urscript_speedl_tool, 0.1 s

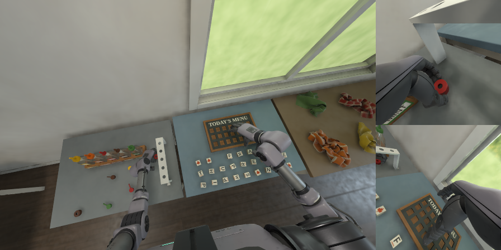R 285 698 197, 0 100 0, -60 0 80, 96, tips 15 -12 123, 26 105 124, 5 106 125, -16 106 122, -40 102 103. L -247 1008 130, 20 98 -1, -6 0 -100, 44, tips 16 -17 124, 23 -77 126, 5 -75 125, -11 -40 66, -27 -38 59. Base. Camera 1789, 0 93 36, 100 0 0

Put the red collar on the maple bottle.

speedl(in_tool([0.000, 0.000, 0.000, 0.00, 0.00, 0.00]), a=5) # right
rq_move(0) # right
set_thumb([0.000, 0.000, 0.000]) # right
set_index([0.000, 0.000, 0.000]) # right
set_middle([0.000, 0.000, 0.000]) # right
set_ring([0.000, 0.000, 0.000]) # right
set_little([0.000, 0.000, 0.000]) # right
speedl(in_tool([-0.002, 0.001, 0.004, 0.00, 0.00, 0.00]), a=5) # left
rq_move(160) # left
set_thumb([-0.005, -0.012, 0.000]) # left
set_index([-0.007, 0.022, 0.000]) # left
set_middle([0.000, 0.017, 0.000]) # left
set_ring([0.000, 0.000, 0.000]) # left
set_little([0.000, 0.000, 0.000]) # left
set_base([0.000, 0.000, 0.00])
